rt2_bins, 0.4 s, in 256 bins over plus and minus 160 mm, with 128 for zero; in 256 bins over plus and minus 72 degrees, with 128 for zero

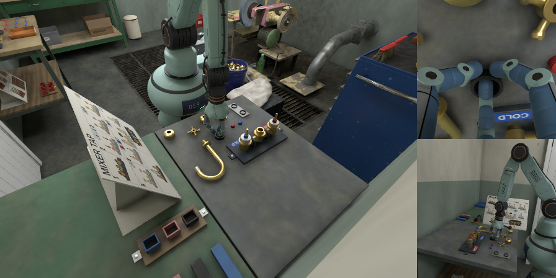R 317 -33 16, 7 0 -100, 64 77 4, 12, tips 0 -14 145, 11 6 145, -14 7 146. Base. Camera 792 -408 600, -57 39 -72, 57 82 0

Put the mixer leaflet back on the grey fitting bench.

0 128 127 138 128 128 128 221 128 126 129 130 129 129 128 130 128 128 128 128
